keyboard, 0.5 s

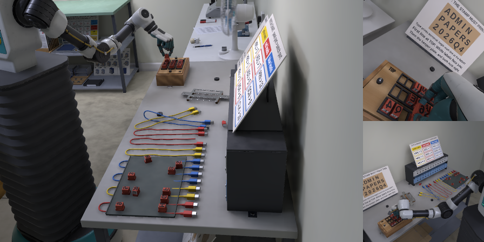R -115 607 1830, 1 100 0, 99 -1 -15, 7, tips 15 31 124, 15 61 125, 7 45 63, -10 43 55, -22 42 50. Base. Camera 1570, -3 48 88, 100 7 0

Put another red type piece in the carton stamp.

> d1 s1 x7 B 0 2 0.3
